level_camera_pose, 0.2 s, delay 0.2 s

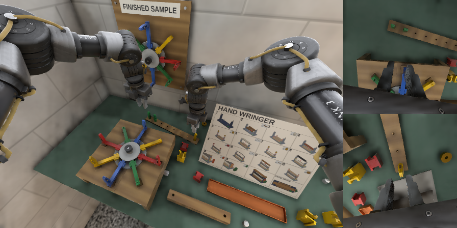R 119 553 417, 8 100 -4, 50 0 87, 24. L -139 459 488, 4 100 6, 88 0 -47, 24. Base. Head 0 47. Camera 668, 0 73 68, 100 0 0
R530638354508600496550500587024 L465615372504600506588500453024 B500500500 E500500

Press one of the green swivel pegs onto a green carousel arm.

R531643354507600496551500586024 L470639382504600508587500451024
